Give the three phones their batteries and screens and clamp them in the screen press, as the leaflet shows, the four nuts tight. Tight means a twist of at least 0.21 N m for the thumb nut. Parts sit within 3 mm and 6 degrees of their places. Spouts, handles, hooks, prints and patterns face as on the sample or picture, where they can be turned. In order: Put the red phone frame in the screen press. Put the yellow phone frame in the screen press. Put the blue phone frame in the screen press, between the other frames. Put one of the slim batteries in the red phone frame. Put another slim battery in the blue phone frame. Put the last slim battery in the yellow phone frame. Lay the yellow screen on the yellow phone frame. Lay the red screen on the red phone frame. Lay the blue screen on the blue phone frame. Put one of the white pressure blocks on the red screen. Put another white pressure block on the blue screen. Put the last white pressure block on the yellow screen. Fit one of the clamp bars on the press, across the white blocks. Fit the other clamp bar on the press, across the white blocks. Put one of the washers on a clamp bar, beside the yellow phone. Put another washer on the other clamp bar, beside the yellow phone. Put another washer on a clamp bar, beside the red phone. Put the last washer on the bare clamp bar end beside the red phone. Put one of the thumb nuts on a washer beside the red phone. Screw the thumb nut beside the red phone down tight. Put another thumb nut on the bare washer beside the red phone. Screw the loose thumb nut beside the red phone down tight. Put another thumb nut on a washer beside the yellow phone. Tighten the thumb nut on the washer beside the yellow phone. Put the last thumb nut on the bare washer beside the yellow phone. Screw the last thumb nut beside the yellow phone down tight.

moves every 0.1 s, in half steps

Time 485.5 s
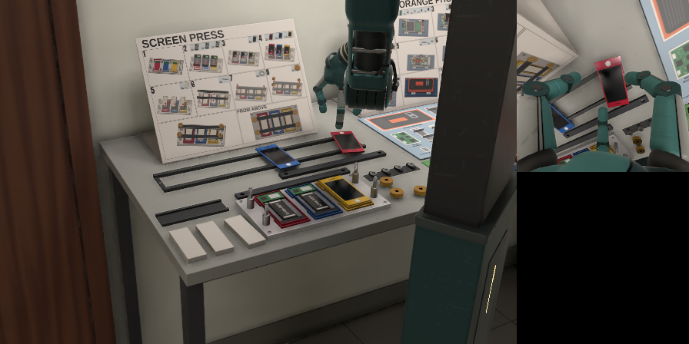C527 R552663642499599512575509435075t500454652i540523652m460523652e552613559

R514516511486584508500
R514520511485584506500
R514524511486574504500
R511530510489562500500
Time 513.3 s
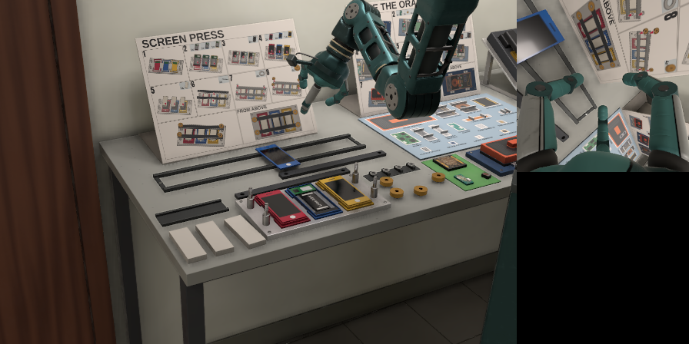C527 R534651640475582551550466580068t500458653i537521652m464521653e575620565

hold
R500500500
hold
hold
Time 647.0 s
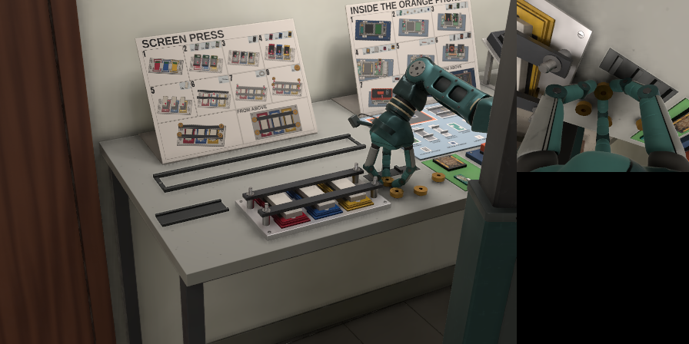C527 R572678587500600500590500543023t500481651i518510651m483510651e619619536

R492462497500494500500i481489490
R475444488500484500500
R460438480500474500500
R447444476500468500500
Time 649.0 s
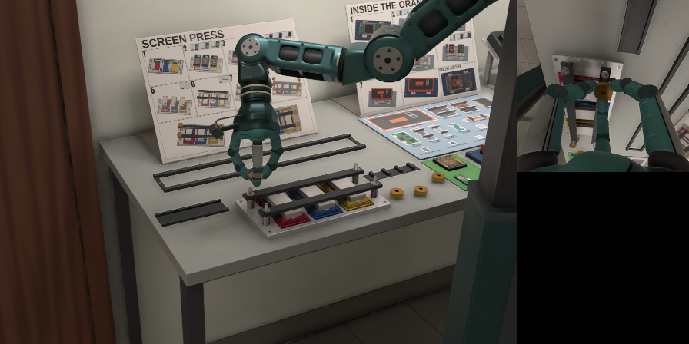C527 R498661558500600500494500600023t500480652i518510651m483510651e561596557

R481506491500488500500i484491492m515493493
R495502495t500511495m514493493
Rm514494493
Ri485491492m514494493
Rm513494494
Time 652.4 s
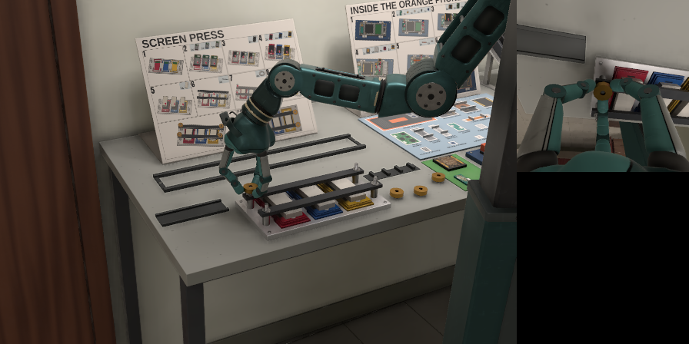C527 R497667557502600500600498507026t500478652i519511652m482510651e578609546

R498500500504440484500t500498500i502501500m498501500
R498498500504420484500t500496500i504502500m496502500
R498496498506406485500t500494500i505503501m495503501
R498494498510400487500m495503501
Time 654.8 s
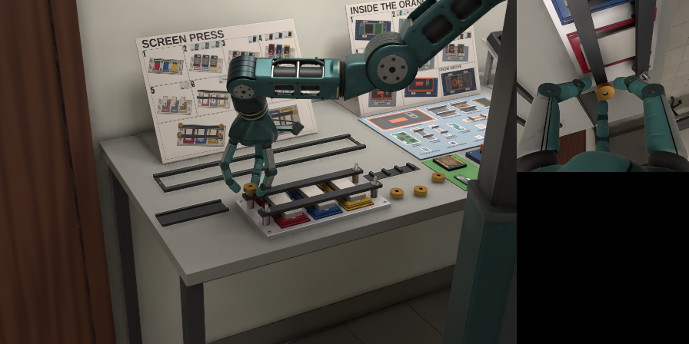C527 R496667559496598481478481404040t500472652i524514653m475514652e560596545

R499498494502390502500
R501498492502392502500
R501500496502396500500
R498500502500398500500
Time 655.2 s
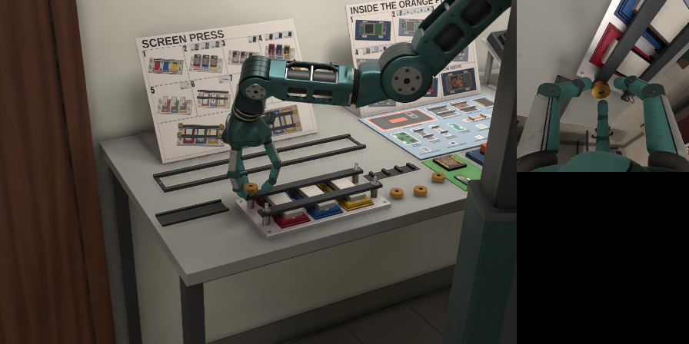C527 R497666557510598485552482417040t500472652i524514653m475514653e565601545

R498502502500402500500
R498500500500406502500
R502500498500422500500
R502498500500440500500
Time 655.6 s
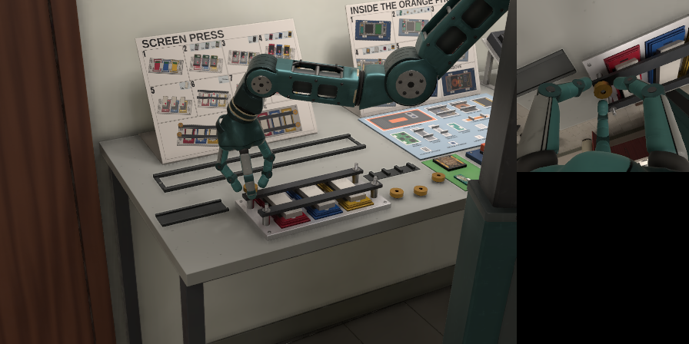C527 R496666557517598493591482463040t500472652i524514653m475514653e568603546

R502500500500466500500
hold
R500502502500498500500
hold
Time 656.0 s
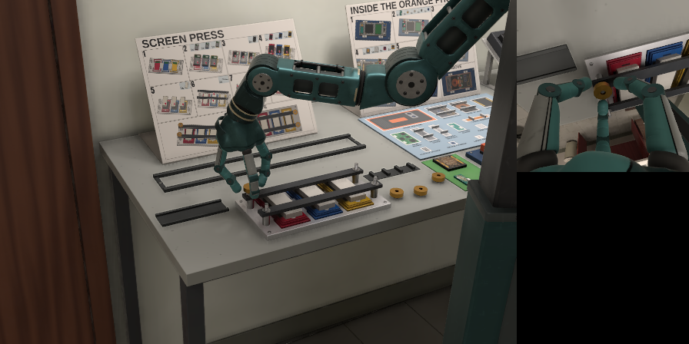C527 R496666557517598495594482472040t500472652i524514653m475514653e569604546

hold
hold
hold
Rt500504500i496498500m504498500
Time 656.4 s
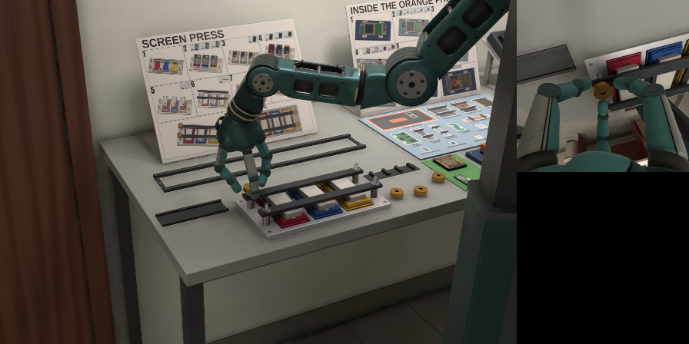C527 R497666557517598495594482472040t500472652i524514653m475514653e569604546

R500498500500502500500m505497500
R500498500500504500500t500505500i495497500
R500500498500508500500t500505500i495497500m505497500
R500500500500522500500t500504500
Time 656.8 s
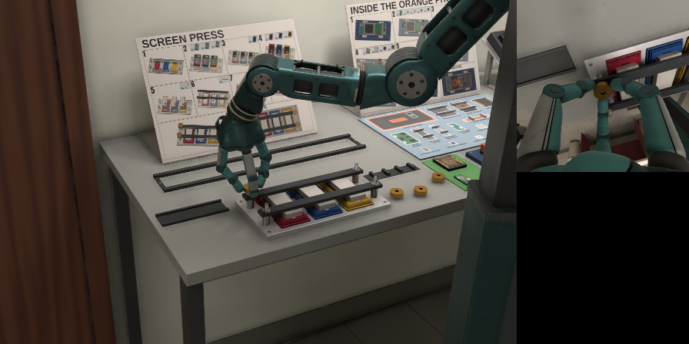C527 R496666557517598494593482468028t500477653i519511653m481511653e569604546

R502500500500542500500t500502499i497498498m504498498
R504500501500566500500t500507496i490494494m510494494
R502500500500584500500t500513493i483490490m516491490
R502500502500594500500t500512494i485491492m514492492
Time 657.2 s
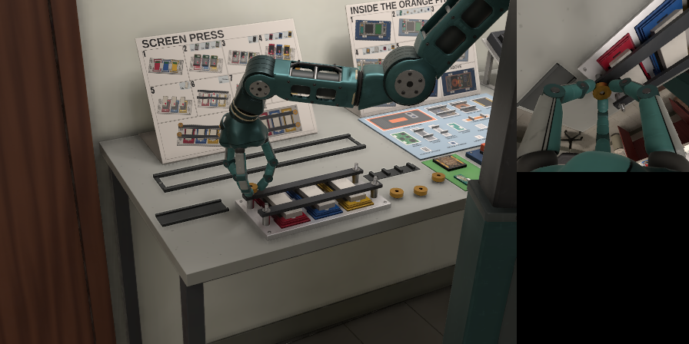C527 R497667557512598487566482427024t500478651i517510651m483510651e567603545

R502498500500598500500t500509496i489493494m511494494
R502498500500604500500
R502498500500608500500t500510496i488493494m512493494
R502498500500608500500t500512495i486492492m514491492
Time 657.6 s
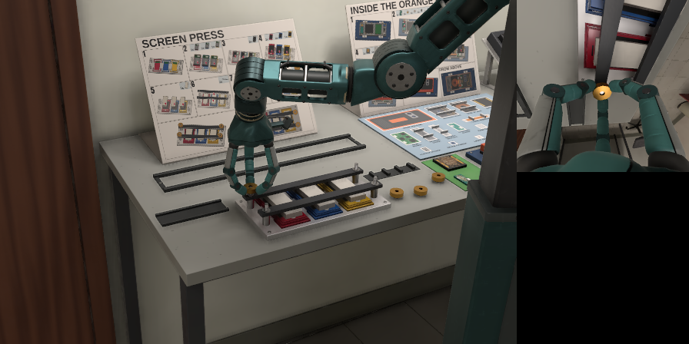C527 R497667557499598482497482402024t500478651i517510651m483510651e563599544

R504498501500608500500t500513494i484491491m516490491
R504496501500608500500t500514494i483490490m517490490
R504496499500608500500
R502496498498608500500i484490491m517489490
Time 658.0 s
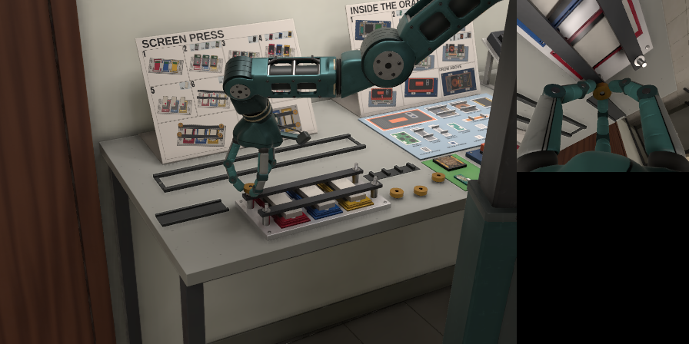C527 R497667557486598488429482432023t500479651i517510651m483510651e557594545

R502496498498606500500
R502496498500602500500
R502496498500600500500t500511495i485491492m515490491
R502496498498600500500t500513494i483490490m517489490
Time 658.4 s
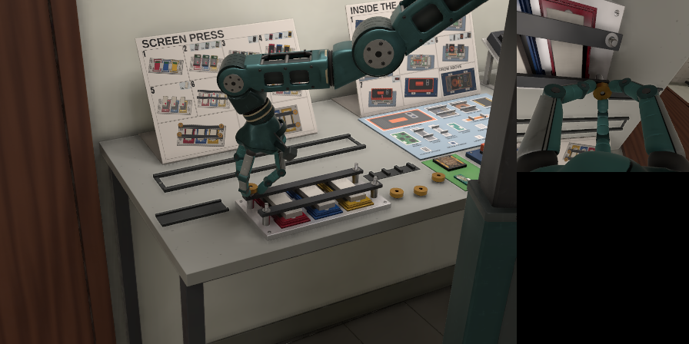C527 R497667557482598499402482490023t500479651i517510651m483510651e554590548

R502496498498600500500
R503496496500600500500m517489490
R503496496500600502500m517489490
R502496498500602502500
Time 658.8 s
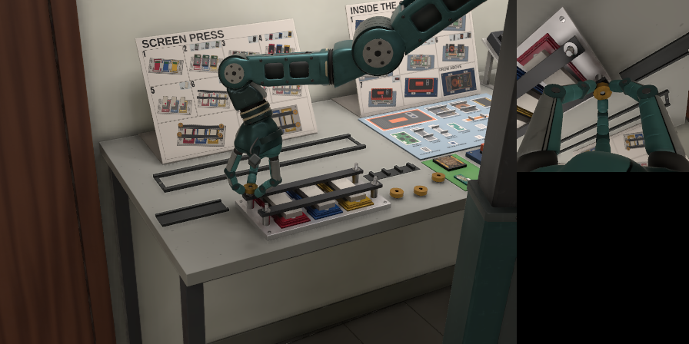C527 R497667557487598512426482564023t500479651i517510651m483510651e554591550

R500496498500604502500
R500496498500606502500
R500496498500608502500
R500496498500610502500
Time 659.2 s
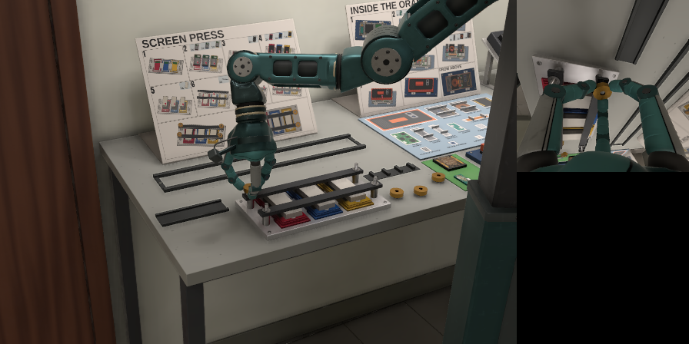C527 R496667557500598518491482598023t500479651i517510651m483510651e559595551

R500496498500610502500
R500496498499610504500
R500496498501610504500
R500496498502606502500
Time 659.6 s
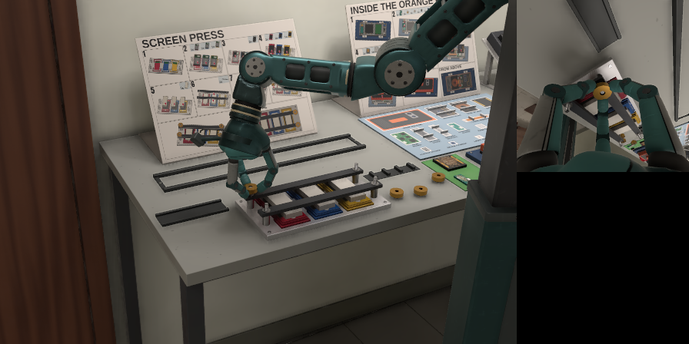C527 R497667558512598513564482575023t500479651i517510651m483510651e565600550

R500496498502602502500
R500496500502598502500
R500496500502592502500
R500496500502576502500
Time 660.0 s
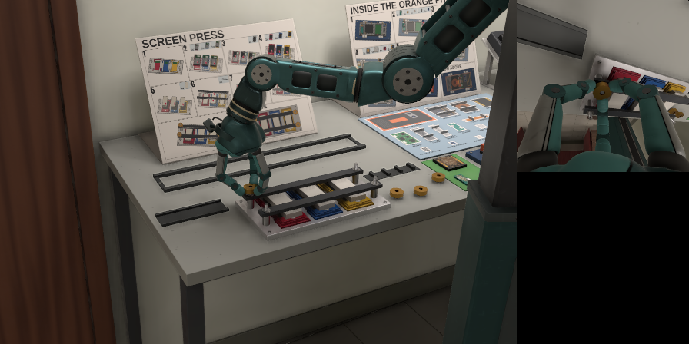C527 R497667558518598502597481518023t500479651i517510651m484510651e568603548

R498496498502556502500
R498496498502530502500
hold
hold
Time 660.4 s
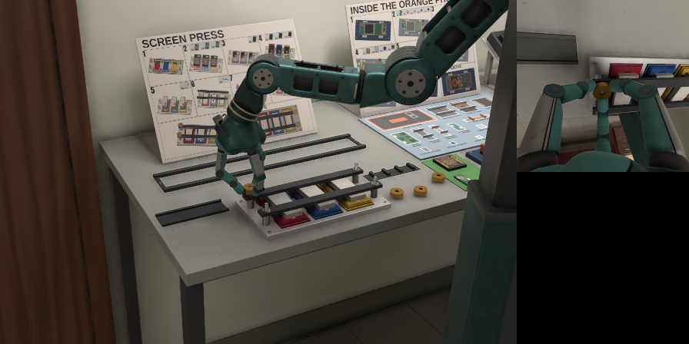C527 R497667558518598499598482499023t500479651i517510651m483510651e569604547

Rt500510495i487492493m512492493
R498496498502492500500t500504499i495497498m504497498
R498496498502476500500t500499500i501500500m499500500
R498496498502458502500t500499500m499501500
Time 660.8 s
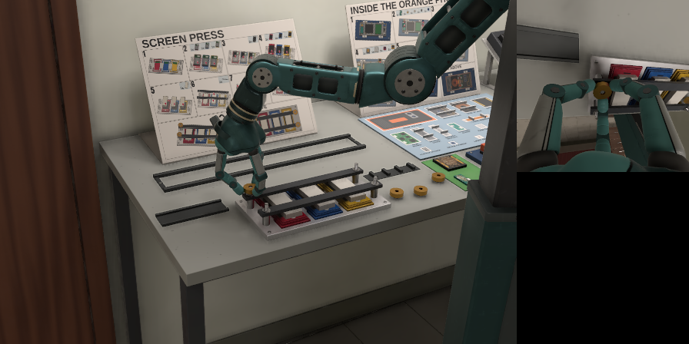C527 R497667557519598502598481510027t500477652i519511652m482510652e568603547

R501498496500434502500t500498500i501501500m498501500
R500498498500414500500t500498500i501501500m498501500
R500498498500404500500t500496500i503501499m497502500
R500498500500402502500t500498500
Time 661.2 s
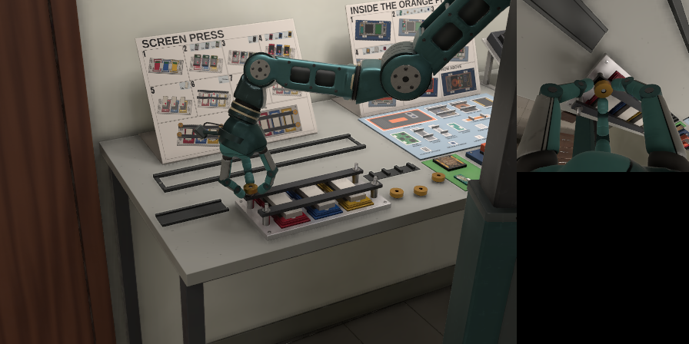C527 R497666557515598511579482558031t500475652i521512652m481511652e567602549

R502500500500398500500i502501499
R500500500500394500500
R500500500500390500500i502501500m497501500
R502500500500390500500t500499500i502501501
